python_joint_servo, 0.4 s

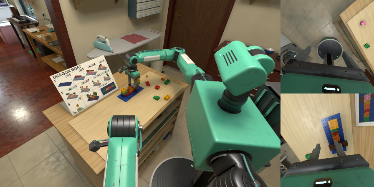R joints 82 80 -76 113 91 -95 -17, 482 -463 134, 0 0 -100, 75 -66 0, 49. L joints 101 48 -76 128 -70 103 -91, 412 176 253, 0 0 -100, 10 -99 0, 110. Torso joints 556. Base. Camera 354 414 792, 6 -76 -65, -99 -10 3
right.servo_j([1.423, 1.401, -1.332, 1.965, 1.582, -1.667, -0.288])
right.gripper.move(0.049)
left.servo_j([1.763, 0.829, -1.328, 2.229, -1.225, 1.789, -1.587])
left.gripper.move(0.110)
torso.move(0.556)
base.move(0.000, 0.000, 0.000)

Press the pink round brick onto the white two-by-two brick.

right.servo_j([1.474, 1.210, -1.412, 2.019, 1.569, -1.650, 0.063])
left.servo_j([1.767, 0.829, -1.325, 2.228, -1.221, 1.791, -1.586])
torso.move(0.554)
